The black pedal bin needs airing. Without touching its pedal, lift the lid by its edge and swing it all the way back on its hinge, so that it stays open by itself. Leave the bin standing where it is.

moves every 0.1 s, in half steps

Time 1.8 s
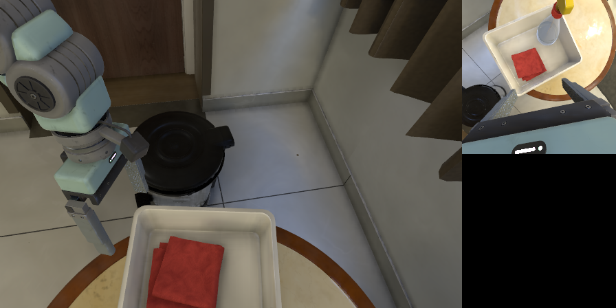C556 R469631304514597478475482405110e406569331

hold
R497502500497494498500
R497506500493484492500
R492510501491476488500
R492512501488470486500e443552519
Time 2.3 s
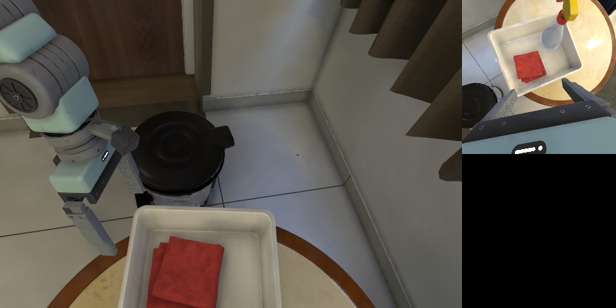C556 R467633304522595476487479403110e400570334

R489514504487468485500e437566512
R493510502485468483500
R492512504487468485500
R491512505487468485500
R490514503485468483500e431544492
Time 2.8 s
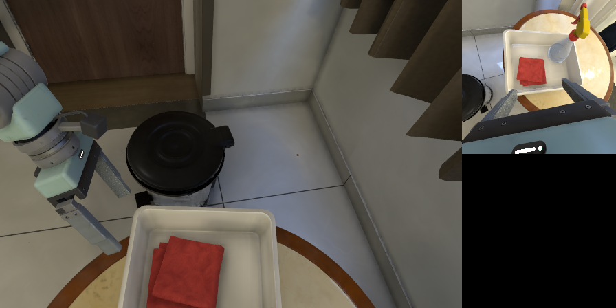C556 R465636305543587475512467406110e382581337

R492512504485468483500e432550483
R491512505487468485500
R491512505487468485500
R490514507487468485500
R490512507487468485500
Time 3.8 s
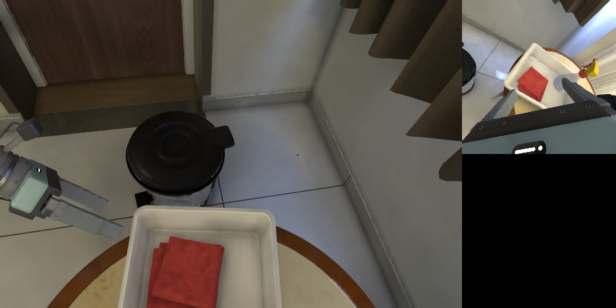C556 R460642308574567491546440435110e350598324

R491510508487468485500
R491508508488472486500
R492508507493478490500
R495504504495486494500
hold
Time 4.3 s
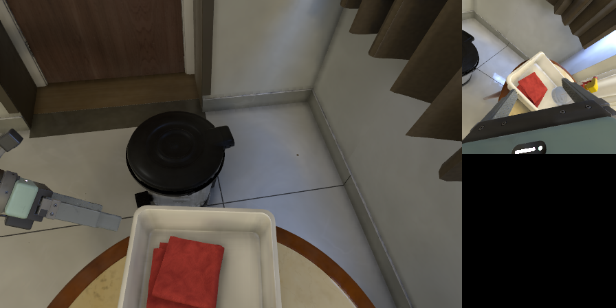C556 R458644310582558503552429452110e342609310

hold
hold
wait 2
B500501501
B502507504
B506517509
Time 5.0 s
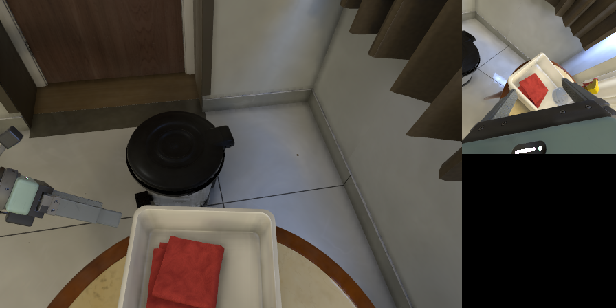C556 R457644311582558504552429453110e342609311

B510528516
B514539522
B516548526
B518554529
B519558532
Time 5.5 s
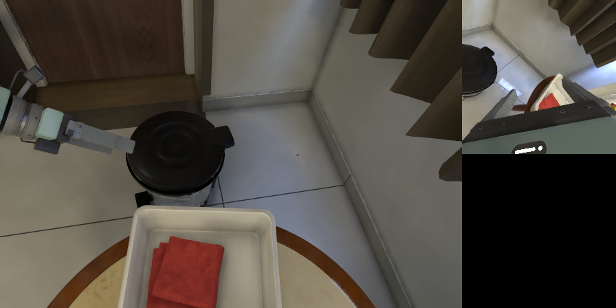C556 R456644352581558512557429458110e342609336

B520560534
B520560533
B519557532
B517552529
B515545525
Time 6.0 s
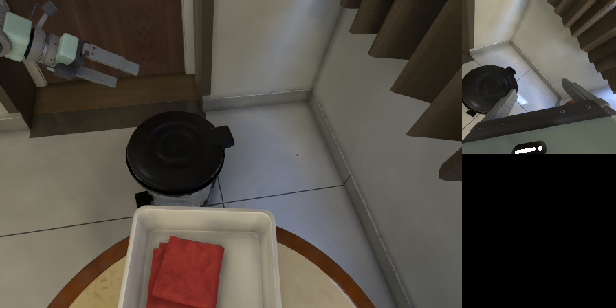C556 R450644398579558520561429464110e337609373

B513537520
B509527515
B505515509
hold
hold
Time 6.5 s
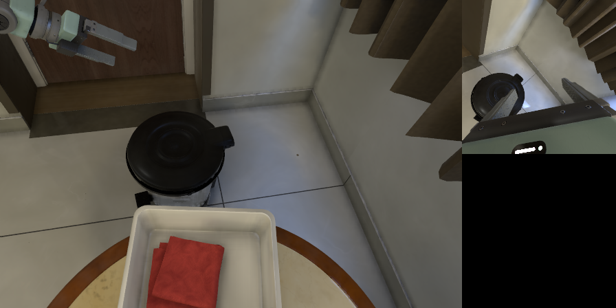C556 R445644417578558524563429468110e334609387

hold
hold
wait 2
R500506500
R500514500e500514500
R500524500e500526500
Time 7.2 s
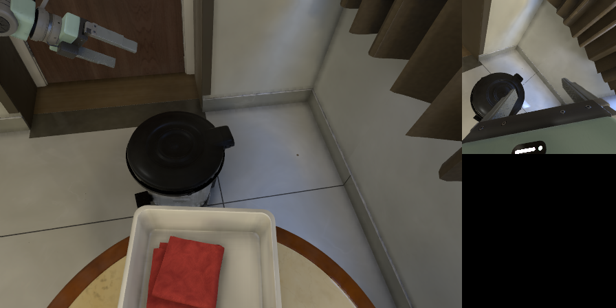C556 R446646417578558524563429467110e334610386

R500532500e500536500
R500540500e500540500
R500548500e498544499
R500552500e498546499
R500550500e500546500
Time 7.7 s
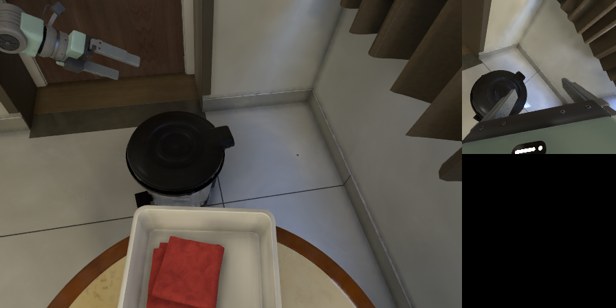C556 R446656417578558524562429468110e334621386

R500546500e500544500
R500544500e500542500
R500540500e500540500
R497540500e498540499
R497540500e500540500
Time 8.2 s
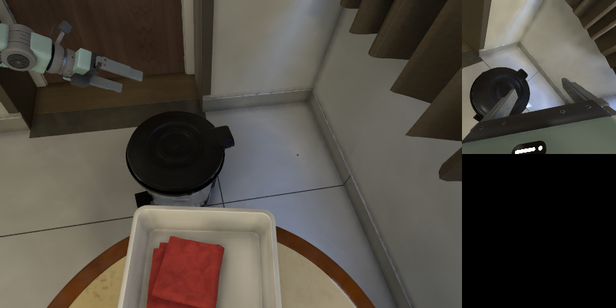C556 R445669417578558524563429467110e334632386

R500538500e500540500
R502540501e502542501
R500544500e500544500
R498542499e500542500
R500542500e500542500
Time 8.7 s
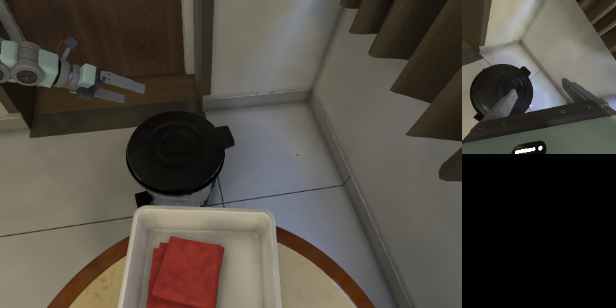C556 R445680417578558524563429468110e334644386

R502540501e500542500
R500542500e500542500
R498542499e500542500
R500544500e500542500
R500542500e500542500
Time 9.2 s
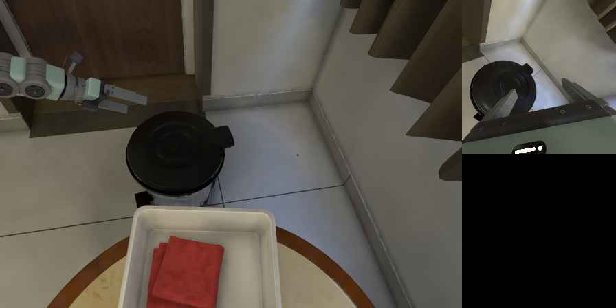C556 R445692417578558524563429468110e334655386

R500542500e500542500
R500542500e500542500
R500540500e500542500
R500542500e500542500
R500542500e500542500
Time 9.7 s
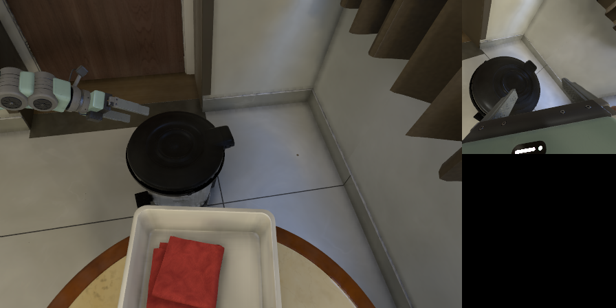C556 R445703417578558524563429468110e334666386

R500540500e500540500
R500532500e500536503
R500524500e500530503
R500514500e502520501
hold
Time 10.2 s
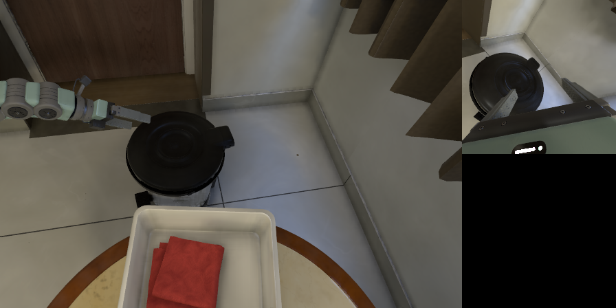C556 R445710417578558524563429468110e334675387

hold
hold
R500502500
hold
R497506500499498502500
R486526502491492505500
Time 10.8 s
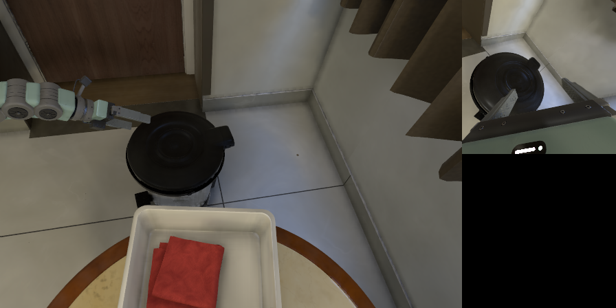C556 R445711417578558525563429468110e334675386

R474552505484486508500
R461576508479482511500
R454592510476480514500
R459596511475480516500
R466598512475478516500
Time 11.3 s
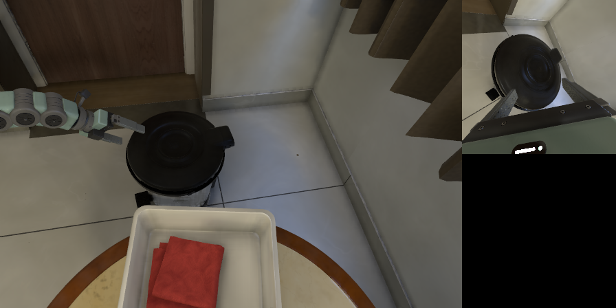C556 R435734420566572523574433496110e335681381

R473600515475478516500
R483596512476478514500
R496584512477480513500
R505566506480482513500e544514521
R506546505486486512500e534504528
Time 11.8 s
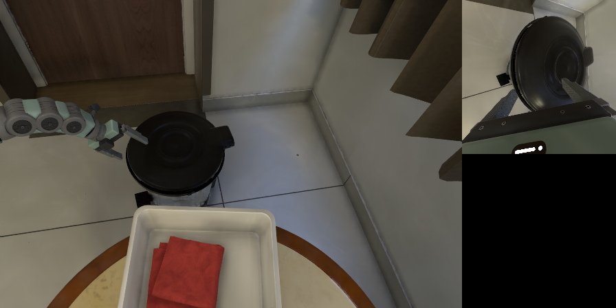C556 R433756422553583518580444523110e345688382

R506526505491492508500e524500524
R503514502e511500516
R503506500e501498511
hold
hold
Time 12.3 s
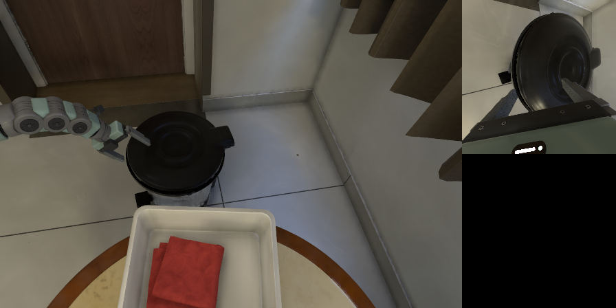C556 R434759423550585517581447526110e348687386

hold
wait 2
R502504501
R502508501
R503508502
R504508501
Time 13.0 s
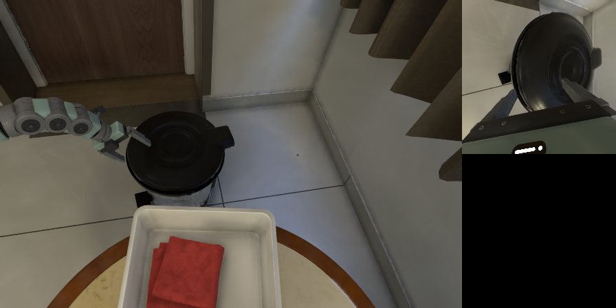C556 R434760423550585517581447526110e348688386

R506510502
R506510502
R506510502
R506508502
R506506502
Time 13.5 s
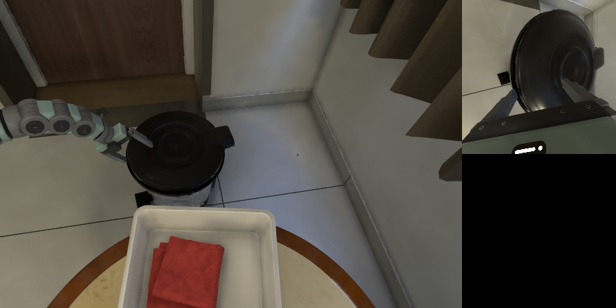C556 R436763424550585517581447526110e350689387

R506504502
R504504501
R504504501
R504506501
R500500500
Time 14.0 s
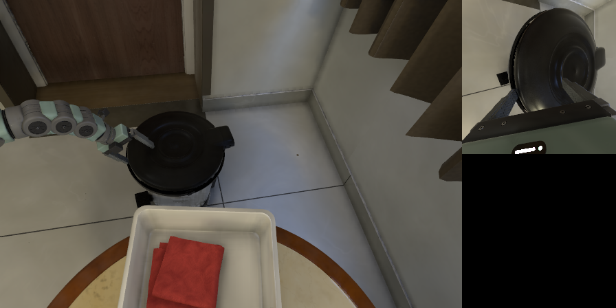C556 R436764424550585517581447526110e351689387

hold
hold
hold
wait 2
R503500500
R507498500
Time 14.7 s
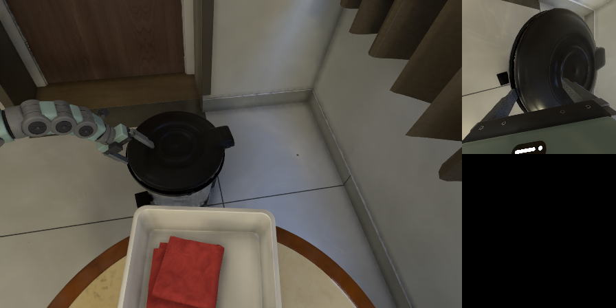C556 R436764424550585517581447526110e351689387

R512496501e506496512
R515492504e502494517
R511490506e501492516
R506484505e497492510
R504476501
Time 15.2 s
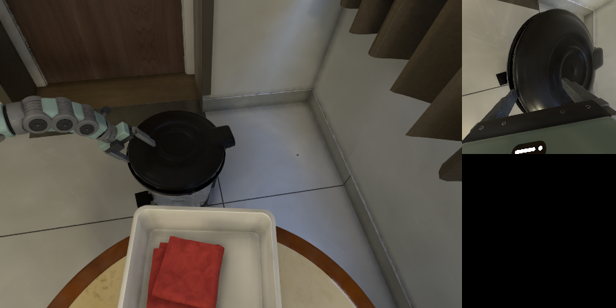C556 R438761424550585517581448526110e352687390

R506470499
R506468502
R505480504
hold
hold
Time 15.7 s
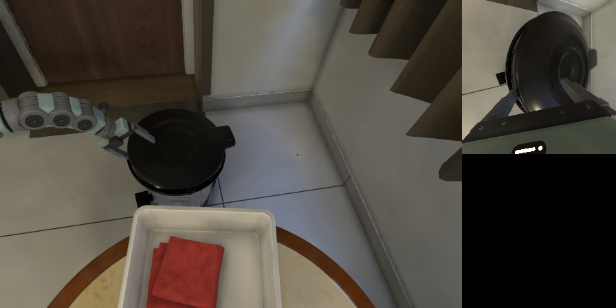C556 R438756424550585517581448526110e351686390

R504480501502500491500
R504458501504500485500
R502442501505500481500
R502432501507500478500
R506420505508500473500
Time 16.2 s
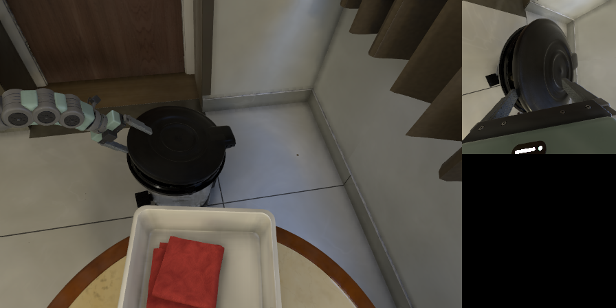C556 R438742424562576520572435524110e343684389

R514410505509500472500
R520408507508498473500
R527408508508500476500
R537410514506500479500
R548412517505500484490e518486516
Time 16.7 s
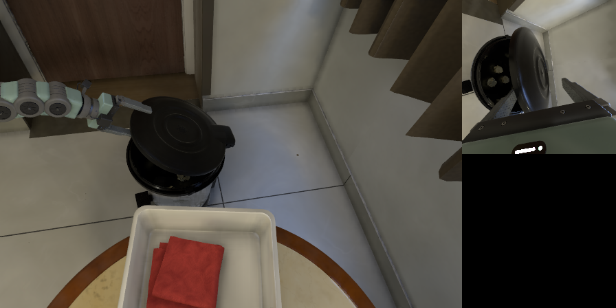C556 R445718427576560525557420520110e337680387

R555420520504500488500
R558432520502500494476
R561438522
R570438524501500498471
R574446525501500498500
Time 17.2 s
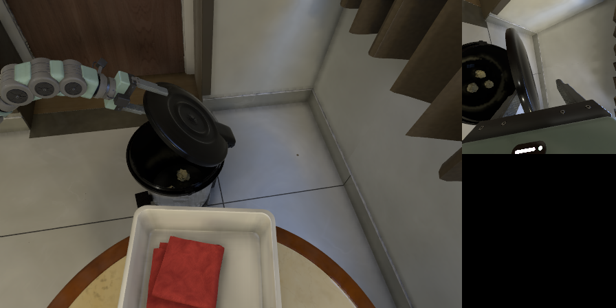C556 R461700432578557526554418518079e352676394

R577446524500500497475
R578454527500500497500
R580458527501500498485e573470543
R583462526e568456555
R586462529e572454551
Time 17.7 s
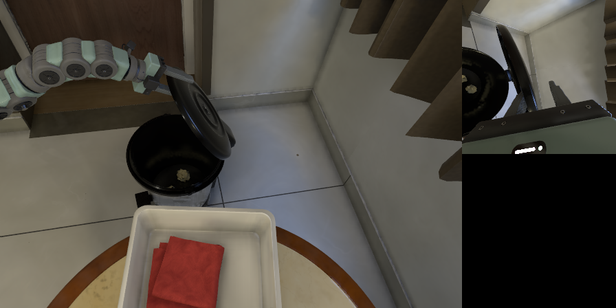C556 R481690438579556525553417518051e373669406

R587466532e575454543
R586470529e580456531
R586472529e585460518
R586482529e583458513
R584486529502498501500e585456508
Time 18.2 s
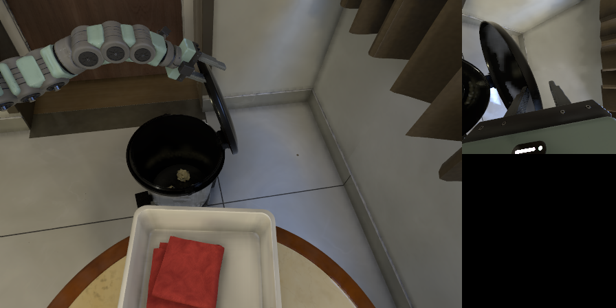C556 R505683446579556525553417518051e395657413

R580488531500498503500e588462497
R579494528
R580496527
R572500525
R560504524
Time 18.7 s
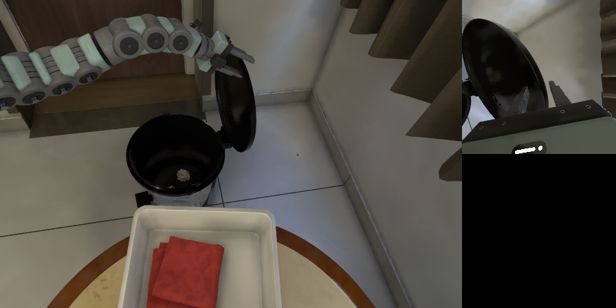C556 R528681454578557525554418519051e419646411

R551508522
R547508518
R535510514
R526510512
R518508509
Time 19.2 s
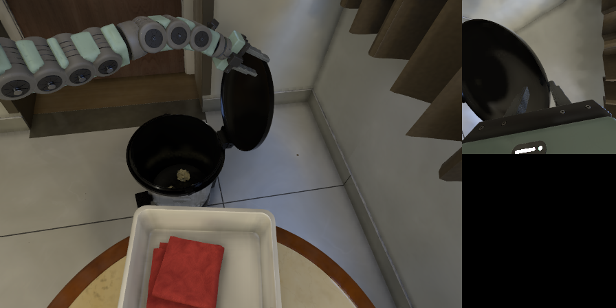C556 R539682458578557525554418518051e433637410

R512506507
R506504505
hold
hold
hold
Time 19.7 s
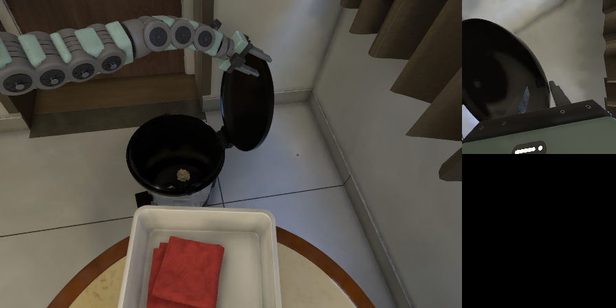C556 R540683459578557526554418518051e436635410

R500496500500500500520e502492497
R498492499500500500540e502490494
R492484497e492498494
R478480496500500500540e476508494
R460470489500500500540e453522499
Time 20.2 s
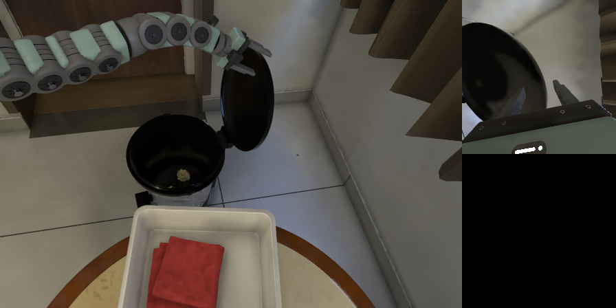C556 R538679458578557526554418518069e434634409

R442464483500500500540
R427462477500500500532
R418462472
R414462471
R415470472
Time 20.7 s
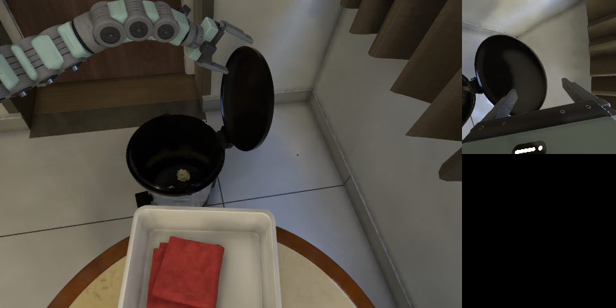C556 R517668451578557527554418518110e411640414

R430478476
R449486481
R472490491
Re494518505
hold
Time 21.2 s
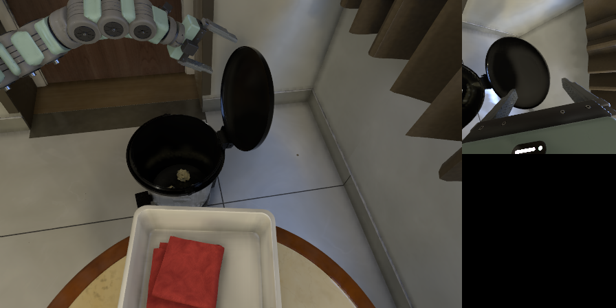C556 R507665448578557526554418518110e398640419

hold
hold
hold
hold
hold
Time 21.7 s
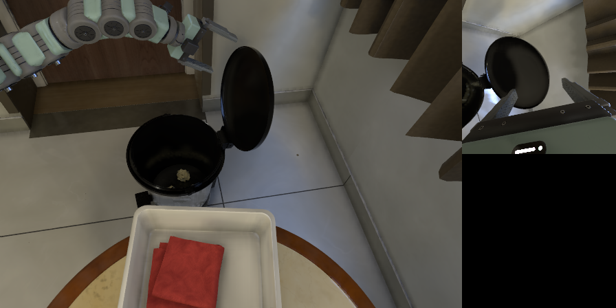C556 R507665448578557526554418518110e398641419

hold
hold
hold
hold
hold
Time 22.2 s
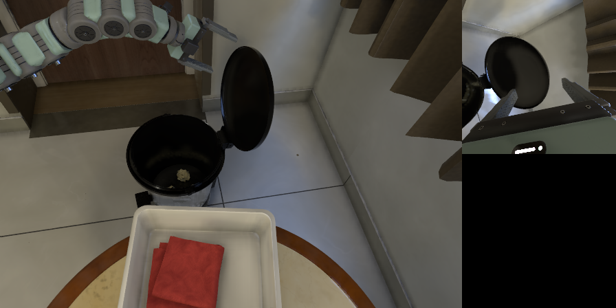C556 R507665448578557526554418518110e398641419

done
